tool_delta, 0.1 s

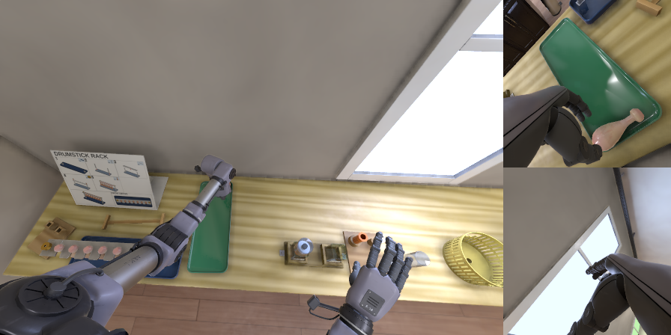R 296 524 78, 53 45 71, 25 -89 38, 96, tips 15 -12 123, 26 105 124, 5 106 125, -16 106 122, -40 102 103. L -145 856 435, 10 83 55, -4 -55 83, 51, tips 15 -14 124, 23 -79 126, 5 -80 125, -11 -40 66, -27 -38 60. Base. Camera 938, 0 84 54, 100 0 0

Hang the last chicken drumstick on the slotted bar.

R500500500i500500500r500500500 L500503516504500500501t500500500i500501500m500501500r500500500l500500500 B500500500
